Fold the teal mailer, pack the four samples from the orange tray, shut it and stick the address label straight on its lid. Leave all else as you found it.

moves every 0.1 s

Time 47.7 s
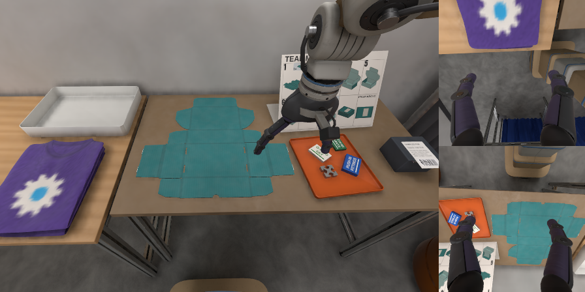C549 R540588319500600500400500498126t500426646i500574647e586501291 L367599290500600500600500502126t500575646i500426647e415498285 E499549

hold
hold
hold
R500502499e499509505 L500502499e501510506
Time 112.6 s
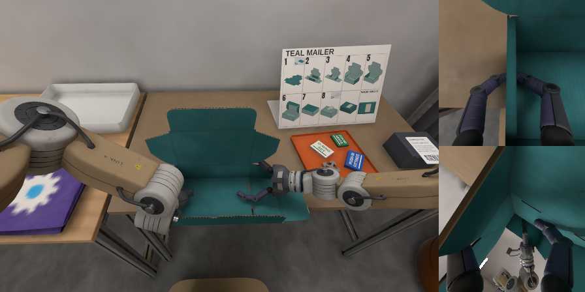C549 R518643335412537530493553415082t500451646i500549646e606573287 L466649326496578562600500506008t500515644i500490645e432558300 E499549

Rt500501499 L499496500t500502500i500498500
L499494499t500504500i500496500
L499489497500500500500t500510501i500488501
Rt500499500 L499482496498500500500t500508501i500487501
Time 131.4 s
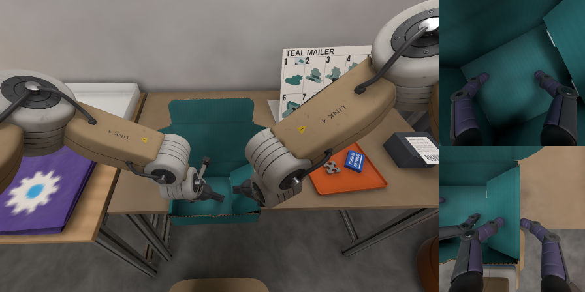C549 R524634318499591542600501500026t500478646i500522646e557531303 L489648325516591539592501461082t500550646i500451646e436549302 E499549

R499509506502499498500i500501501 Lt500499500
R498516512503499497500e495522503
R497519516504499496500e499530503
R498519517505499496500e498531500 Li500501502
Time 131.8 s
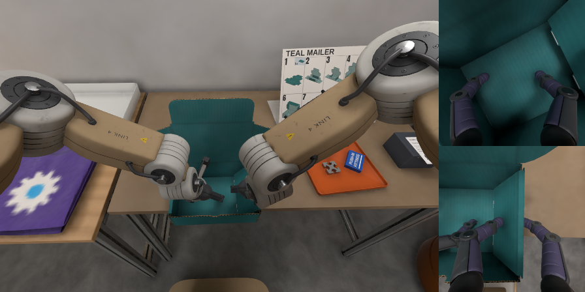C549 R523639322501589545600498502030t500477646i500524647e556538304 L489648325516591539592501461083t500550646i500451646e436549302 E499549

R498518516505499496500e497531498
R499517514505499496500t500504499i500494498e499527499
R501513511t500508498i500487496e503520499
R504509507502499499500t500508498i500486496e507514500
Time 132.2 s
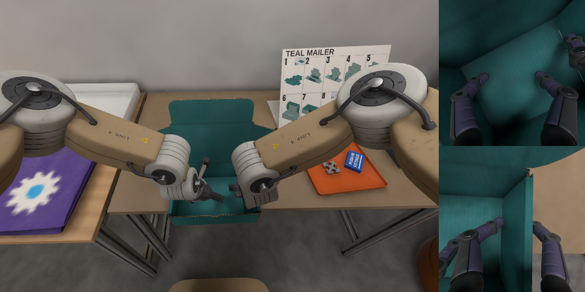C549 R523647329505586551600492503026t500479645i500522646e556549303 L489649325515591539592501462082t500550646i500451647e436549302 E499549

R505504503t500507498i500487496
R504501501t500507498i500487496
Rt500509498i500487496
Rt500510497i500487496
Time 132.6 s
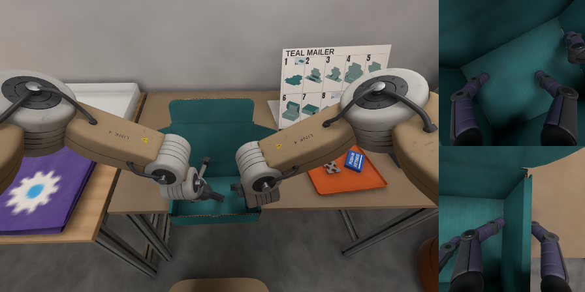C549 R524647330505585552600492504022t500480645i500519645e558550304 L489648326515591539592501462082t500550646i500451647e436549302 E499549

Rt500511496i500486495 Lt500498501
Rt500512496i500485495
Rt500512496i500483494
Rt500513496i500482494
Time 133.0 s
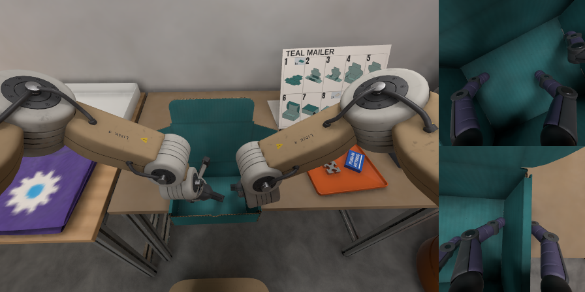C549 R524647330505585552600492504020t500481645i500518645e558550304 L489648326516591539592501461082t500550646i500451647e436549302 E499549

Rt500514495i500481492
Rt500514495i500480492
hold
Rt500514494i500479491 Li500502501
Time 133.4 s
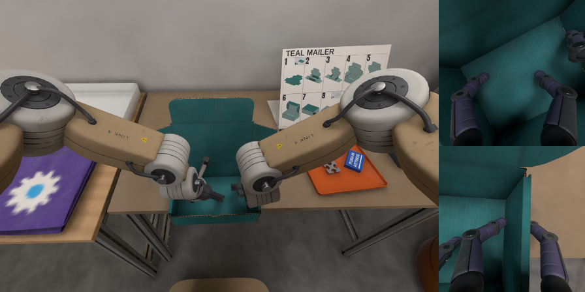C549 R524648330505585552600492504016t500483644i500517645e558550304 L489648325516591539592501461082t500549646i500451647e436549302 E499549

R501500500t500516494i500477490
Rt500516494i500476490
Rt500516494i500476489
Rt500515494i500474488 Lt500499500
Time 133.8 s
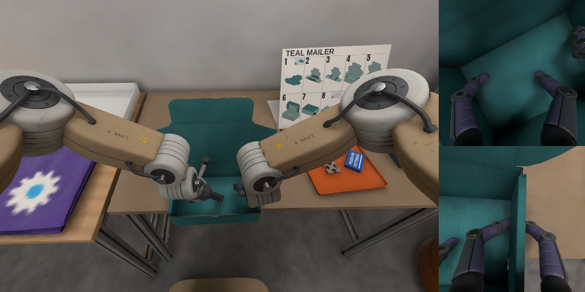C549 R525648331506585552600491504003t500492642i500512643e558550304 L489648325516591539592501461082t500549646i500451647e436549302 E499549

Rt500512495i500474487 Lt500499500
Rt500513494i500473486
Ri500472485 Lt500499500
Rt500514493i500471484
Rt500515492i500470483
Rt500516492i500469482
hold
Rt500516491i500468481
Li500503501
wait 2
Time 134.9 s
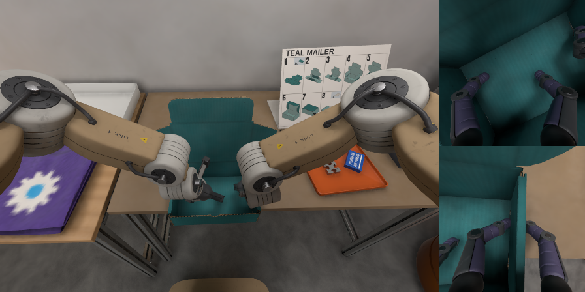C549 R525648330506585552600491504003t500492642i500512644e558550304 L489648325516591539592501461082t500549646i500451647e436549302 E499549

R497500499504500503500t500511495i500475488
R497501499507500505500t500507497i500480491e506511499
R497501499509500507500t500504498i500484493e512516499
R498502499509500507500t500503499i500486495
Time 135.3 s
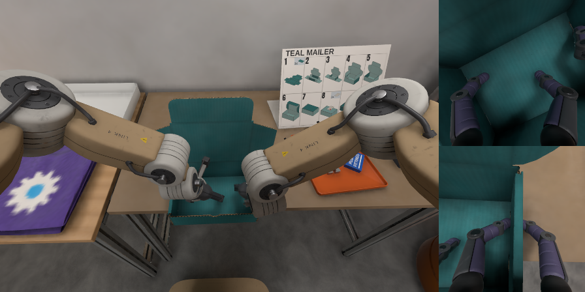C549 R525648331500580560600497503004t500492643i500512644e560553304 L488648326516591539592501461082t500549646i500451647e436549302 E499549

R497504499507499505500t500501500i500488496
R497505500504500502500t500501500i500490497
R497506499502500501500t500501500i500491497e501509498
R497507499t500500501e504510498
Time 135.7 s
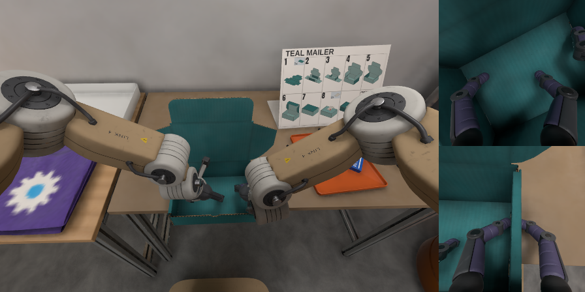C549 R525649331499577563600499503005t500491643i500513644e562556304 L489649326516591539592501461082t500549646i500451647e436549302 E499549

Rt500501500i500492498e503509498
hold
Ri500492498 Li500504501
hold
hold
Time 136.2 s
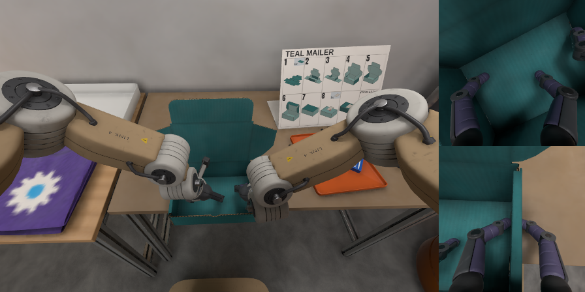C549 R524649331498578563600500503006t500491644i500514645e563557304 L489649326516591539592501461082t500550646i500451646e436549302 E499549

R498502500501500501500i500496499
R499498500500500500500t500499500i500499500
R499497501t500498500i500502500
R498494500t500496500i500504500
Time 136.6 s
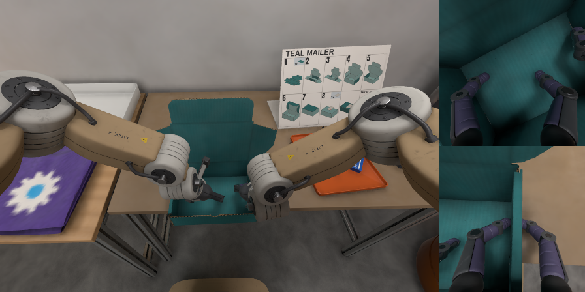C549 R525649331498579562600499504008t500490644i500515646e564556303 L489649325516591539592501461082t500550646i500451646e436549302 E499549

R499488497500500500500t500488501i500510500
R500481494498500500500t500487502i500512501
R501476493497501500500i500508501 Lt500498501
R500472492496501500500t500495501i500502501
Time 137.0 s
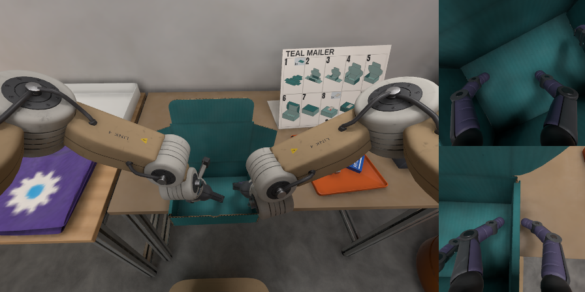C549 R525642329498580560600500503031t500477645i500526646e564552304 L489649325516591539592501461082t500550646i500451646e436549302 E499549

R500468490495500500500e499467504
R500464489494500500500t500498500i500499500e495455503
R500463489493500499500e495452499 Lt500498500
R501464490492502501500t500497500i500502500e502454496 Li500503501
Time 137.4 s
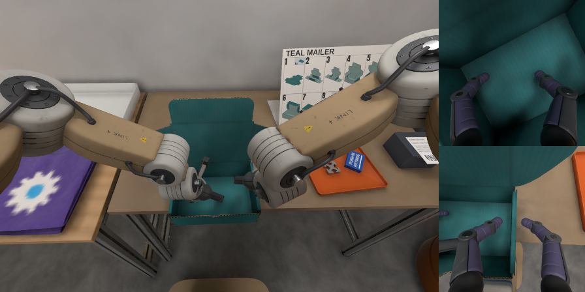C549 R525628325498584553600500504033t500475646i500525647e563536305 L489648325516591539592501461082t500550646i500451646e436549302 E499549

R505472493488512509500e525468497
R509482497483522517500t500497500i500503500e547486498
R511486500481527522500e557497496
R511487501481529523500t500497500i500504500 Lt500497500
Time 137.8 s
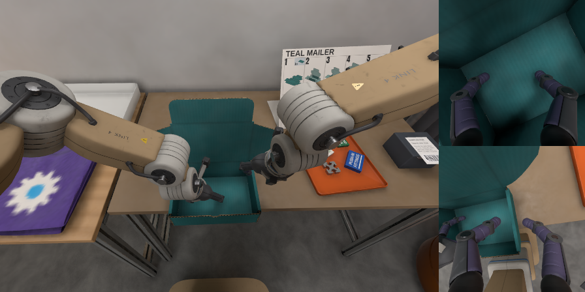C549 R528620323491593536595519476039t500472646i500527647e579527303 L489649325516591539592501461082t500550646i500451646e436549302 E499549

R511487500481528523500i500503500 Lt500497501
R511486500481528523500t500496500i500504500
R511487500481528522500
R511488500481528522500t500496500i500504500
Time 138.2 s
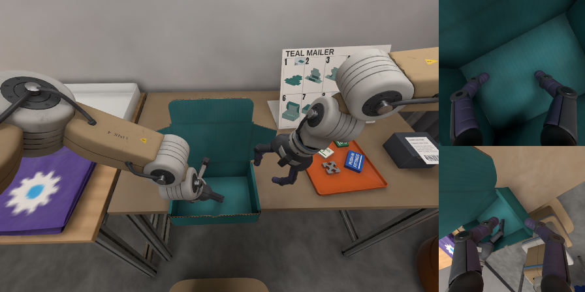C549 R531615323474594520571533438046t500468646i500531647e601531297 L489649325516591539592501461082t500549646i500450646e435549302 E499549

R511488500482528522500
R511488499482528523500t500497500i500504500 Lt500498500
R511488498482528523500 Li500504502
R511488499483527522500t500496500i500504500
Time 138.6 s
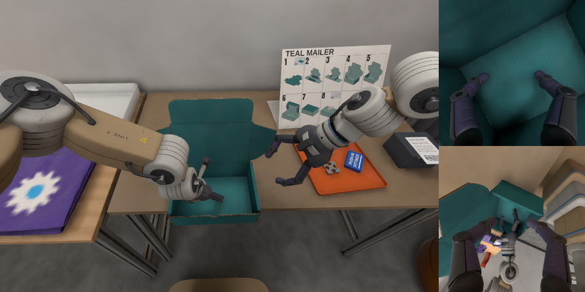C549 R536610323447584512522527406053t500465646i500535647e618538286 L488649325516591539592501461082t500549646i500450646e435549302 E499549

R510486502484526524500
R510484506489523525500t500496500i500504500
R506484516506507520500 Li500505501
R502484527524492514500e509509487 Lt500499500
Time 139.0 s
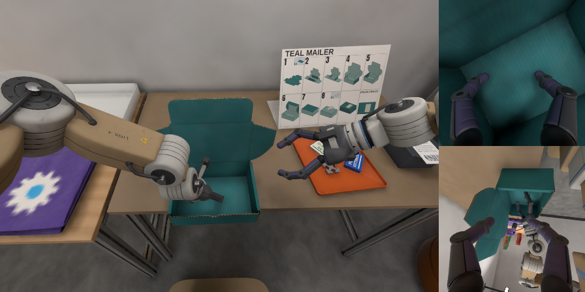C549 R539604325429568518488514402060t500461646i500538647e629545274 L488649325515591539592501461082t500549646i500450647e435549302 E499549

R498485532533483508500
R497486531535481504500t500496500i500504500
R496487531536481502500
R493486530534482502500
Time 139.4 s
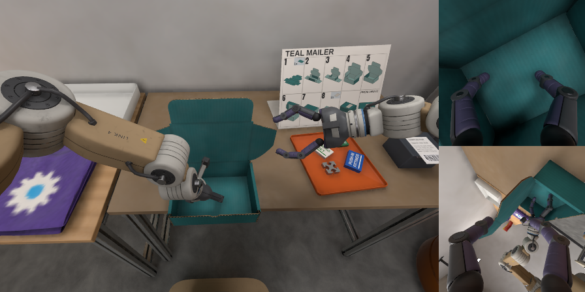C549 R539597340416547526510561421067t500457646i500541647e628547275 L488649325515591539592501461082t500550646i500451647e435549302 E499549

R483483525526487502500
R471483518515492501500
R464488509507497501500
R464494502503499500500 Lt500498501
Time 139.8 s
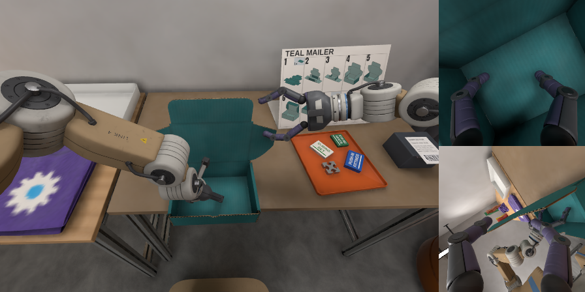C549 R530591348411539525518579441069t500456646i500543647e621548283 L488649325515591539592501461082t500550646i500451647e435549302 E499549

R468497497505499499500
R473498496510497497500t500501500i500499500
R481499495521493493500t500507500i500490499e492495508
R491498495528490491500t500501500i500499500
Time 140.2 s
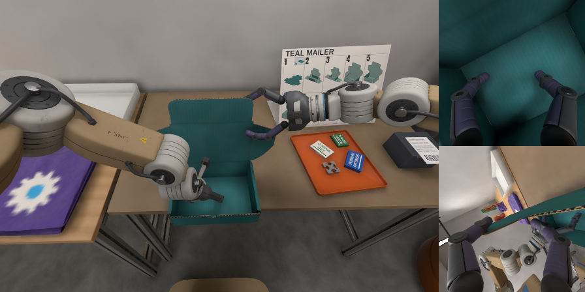C549 R518591348411539526522584451069t500457646i500542647e616548288 L488649325516591539592501461082t500549646i500451647e435549302 E499549

R496498495521492494500t500510500i500487499
Rt500499500i500503500
Ri500502500
Rt500496500
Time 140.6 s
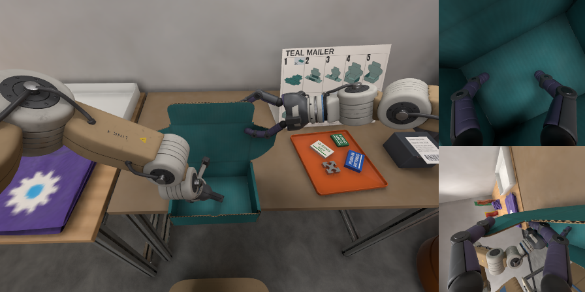C549 R517590347412539527532591474061t500461646i500539646e617547288 L488648325516591539592501461082t500549646i500451647e435549302 E499549

R499499500501500499500i500503501 Li500505500
R499499499503500499500
R498499496511497496500t500499501 Lt500499500
R496501492520494493500i500503500
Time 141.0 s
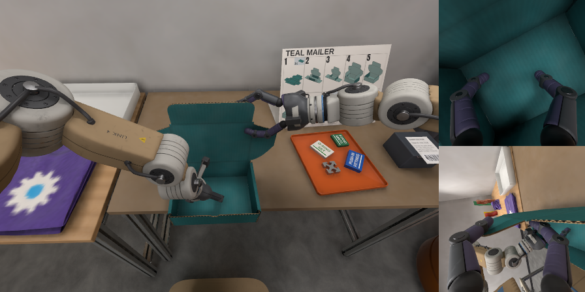C549 R517590346412539528533591477064t500459646i500539647e617546287 L488648325516591539592500461082t500549646i500451646e435549302 E499549

R495502491525493491500
R495503491526494490500t500501500
R495505491526494490500 Li500506501
R496508491526494490500t500504500i500500501
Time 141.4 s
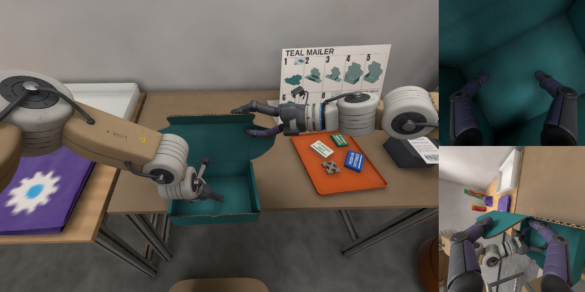C549 R515591343415540534547587515064t500458646i500538646e618546286 L488648325516591539592500461082t500549646i500451646e435549302 E499549

R496511491525493489500t500510498i500486498 Li500506502
R496514491525494488500t500521496i500472493
R497516493523494488500t500532491i500459484e499503501
R500515495518495490500t500530492i500467486
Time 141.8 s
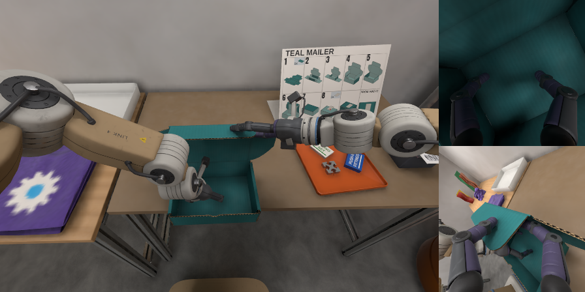C549 R515595340417540540555571544037t500466645i500520643e618547286 L488648325516591539592501461082t500550646i500451646e435549302 E499549

R501504498500501499500t500515496i500489496
R501493499481507509500t500500501i500515508
R501486502471510514500t500482503i500536510
R503486504469510514500t500480503i500538508
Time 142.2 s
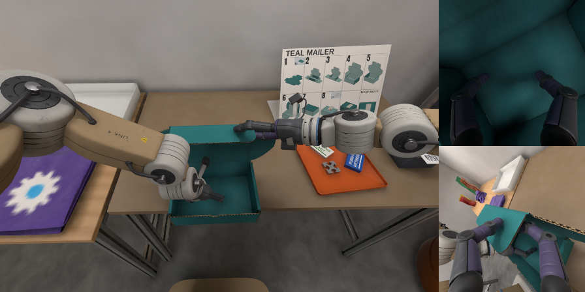C549 R515595340417540539553579531025t500474644i500515643e619547286 L488648325515591539592501461082t500550646i500451647e435549302 E499549

R508488505473508512500t500480502i500526504
R516490505479507510500t500492501i500511501
R527493503487504506500t500499500
R536497500t500503500
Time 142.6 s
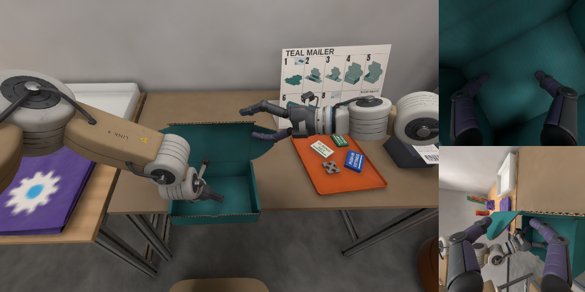C549 R522591341415539535542591499068t500456646i500541647e623546282 L488648325515591539592501461082t500550646i500451647e436549302 E499549

R543498499 Lt500498501
R548499499e519494476
R549500500498501500500
R548502502493503502500t500505500i500496500
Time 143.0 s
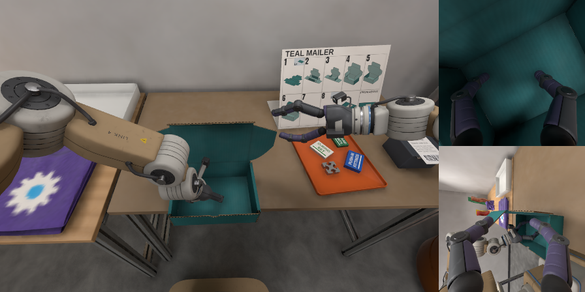C549 R542592342415540535541591498065t500459646i500541647e631545271 L488649325516591539592501461082t500549646i500451647e435549302 E499549

R535507505483507505500t500507499i500490499
R519511508474511508500t500504500i500496500 Lt500498500
R507512509470514510500t500505500i500495500
R505512509469515510500t500504500i500495500
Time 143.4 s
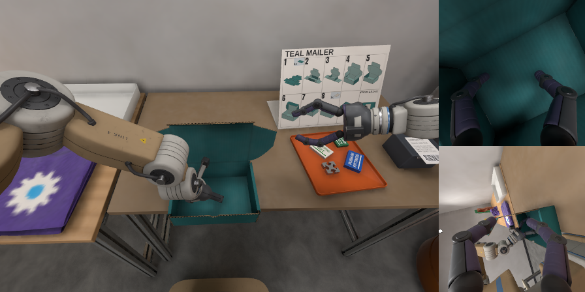C549 R552596345416541534529588463053t500464646i500535647e632546270 L488649325516591539592501461082t500550646i500451647e435549302 E499549

R505512508469515510500t500513498i500481496
R504513508469514510500t500509500i500491500
R504513509469515510500t500505499i500493499
R504512509469515509500t500511497i500486496
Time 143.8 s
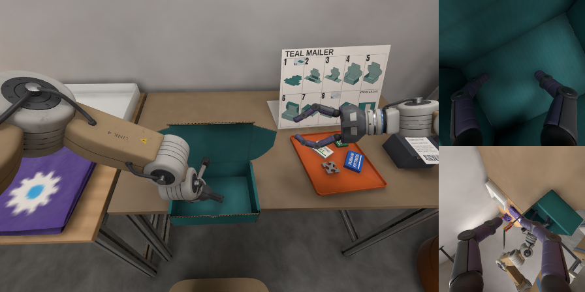C549 R555601348416544532508568427031t500475645i500522645e629549273 L488649325516591539592501461082t500550646i500451647e435549302 E499549

R505512509469514509500t500503501i500497501
R505512509470514510500t500507502i500494502
R505513509469515510500t500506502i500501503 Li500505501
R503512509469515510500t500504500i500497501
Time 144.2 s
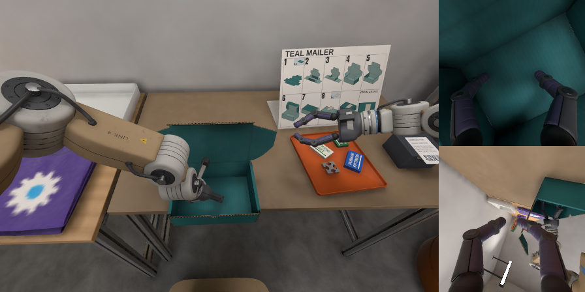C549 R558608353416545529479522405017t500483646i500516647e625553277 L488649325516591539592501461082t500550646i500451647e435549302 E499549

R496510509473513508500t500505500i500495500
R488509509477511507500t500505500i500495500
R481504508487506504500i500495500
R477500506t500505500i500495500
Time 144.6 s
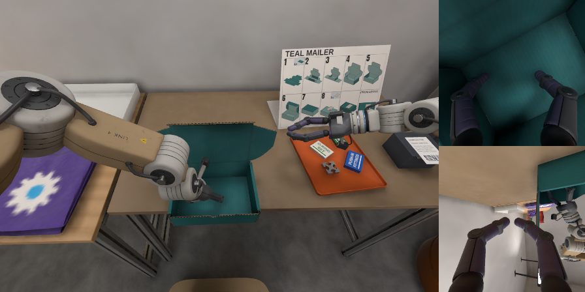C549 R554612357415545527465489407006t500489646i500511647e620557282 L488649325516591539592501461082t500550646i500451647e435549302 E499549

R484498503t500505500i500495500
Rt500505500i500495500 Li500505500
Rt500502499i500496498
Rt500511495i500483492
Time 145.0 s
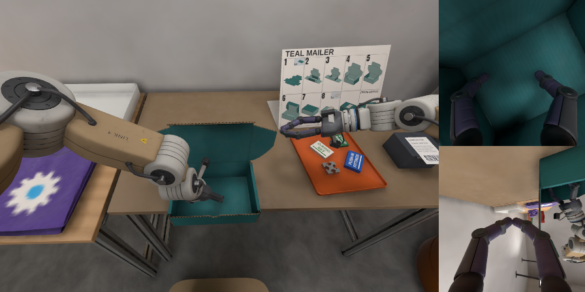C549 R550612358415546527464489407000t500493646i500507647e618557284 L488649325516591539592501461082t500549646i500451646e435549302 E499549

R497499499t500520489i500470482
R489498498501500500500t500526484i500463474
R479498497502500500500e497501504
R474498497502500500500t500525484e496500503 Li500506502
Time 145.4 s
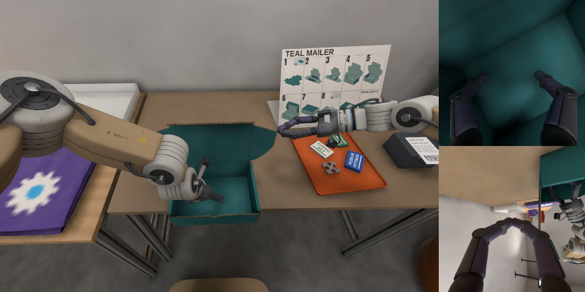C549 R546611357415545527465490407000t500495645i500505646e618558284 L488649325516591539592500461082t500549646i500451646e435549302 E499549

R475498496502500500500
R483497489
R492497481501500500500
R497497477
